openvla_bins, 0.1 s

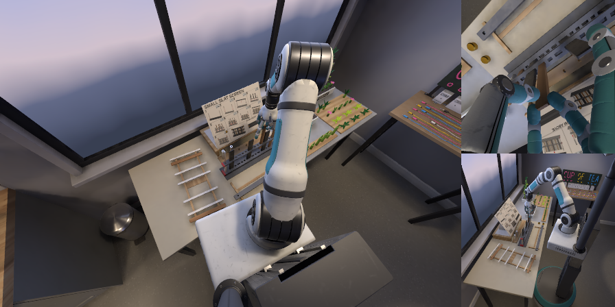R 201 -147 964, 2 58 81, -52 -69 51, 17, tips 0 -11 141, 89 -29 145, 15 11 145, -16 12 144, -89 -29 145. Base. Camera 1015, 0 -55 -83

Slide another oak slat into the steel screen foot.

128 133 136 128 128 128 3 128 128 128 128 128 128 128 128 128 128 128 128 128 128 128 128 128 128
